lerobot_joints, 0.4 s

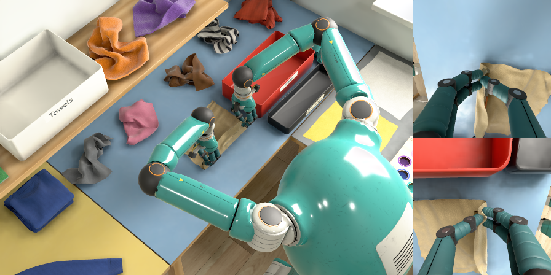R joints 119 67 -94 112 -83 74 67, 473 -163 48, -3 0 -100, -100 -3 3, 0, tips 0 -6 143, 12 8 145, -12 7 145. L joints 121 49 -91 105 -83 75 83, 469 47 49, -2 -1 -100, 100 4 -2, 0, tips 0 5 143, 12 -7 145, -12 -7 145. Torso joints 362. Base. Camera -223 768 1614, 39 -41 -82, -76 -65 -4
{"right_j1.pos": 118.9, "right_j2.pos": 67.0, "right_j3.pos": -94.1, "right_j4.pos": 112.0, "right_j5.pos": -83.0, "right_j6.pos": 73.5, "right_j7.pos": 67.2, "right_grip.pos": 0, "right_thumb_x.pos": 0.0, "right_thumb_y.pos": -6.3, "right_thumb_z.pos": 142.9, "right_index_x.pos": 11.5, "right_index_y.pos": 7.8, "right_index_z.pos": 144.9, "right_middle_x.pos": -11.5, "right_middle_y.pos": 7.5, "right_middle_z.pos": 145.2, "left_j1.pos": 120.8, "left_j2.pos": 48.9, "left_j3.pos": -91.0, "left_j4.pos": 104.9, "left_j5.pos": -83.3, "left_j6.pos": 74.7, "left_j7.pos": 83.0, "left_grip.pos": 0, "left_thumb_x.pos": 0.0, "left_thumb_y.pos": 5.3, "left_thumb_z.pos": 143.4, "left_index_x.pos": 11.5, "left_index_y.pos": -6.8, "left_index_z.pos": 145.2, "left_middle_x.pos": -11.5, "left_middle_y.pos": -6.5, "left_middle_z.pos": 144.9, "t1.pos": 362.3, "forward.pos": 0.0, "left.pos": 0.0, "turn_left.pos": 0.0}

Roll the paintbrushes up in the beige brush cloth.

{"right_j1.pos": 118.4, "right_j2.pos": 66.3, "right_j3.pos": -94.0, "right_j4.pos": 110.2, "right_j5.pos": -83.1, "right_j6.pos": 73.5, "right_j7.pos": 65.9, "right_grip.pos": 0, "right_thumb_x.pos": 0.0, "right_thumb_y.pos": -1.9, "right_thumb_z.pos": 140.6, "right_index_x.pos": 11.5, "right_index_y.pos": 3.6, "right_index_z.pos": 143.3, "right_middle_x.pos": -11.5, "right_middle_y.pos": 3.3, "right_middle_z.pos": 143.6, "left_j1.pos": 120.3, "left_j2.pos": 48.3, "left_j3.pos": -91.0, "left_j4.pos": 102.7, "left_j5.pos": -83.4, "left_j6.pos": 74.8, "left_j7.pos": 81.5, "left_grip.pos": 0, "left_thumb_x.pos": 0.0, "left_thumb_y.pos": -0.7, "left_thumb_z.pos": 140.5, "left_index_x.pos": 11.5, "left_index_y.pos": -1.8, "left_index_z.pos": 143.1, "left_middle_x.pos": -11.5, "left_middle_y.pos": -1.4, "left_middle_z.pos": 142.8, "t1.pos": 362.3, "forward.pos": 0.0, "left.pos": 0.0, "turn_left.pos": 0.0}
